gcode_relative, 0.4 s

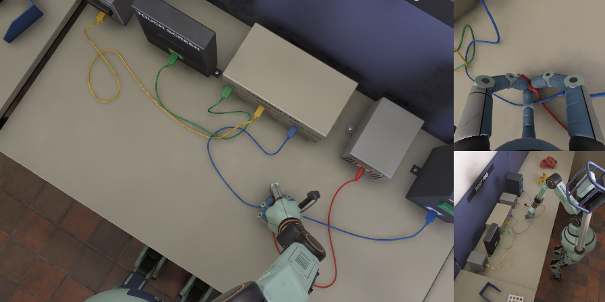R 472 -113 20, 36 39 -85, -57 -63 -53, 10, tips 0 -12 130, 13 5 131, -13 5 131. Base. Camera 391 -10 1184, 10 6 -99, 54 -84 0

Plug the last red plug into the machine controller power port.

G91 G1 X0.0 Y0.1 Z24.8 A0.0 B0.0 C0.0 S0.0
M100 (thumb) 0.0 1.1 -0.9
M100 (index) -1.4 -0.9 -0.8
M100 (middle) 1.1 -1.2 -0.5
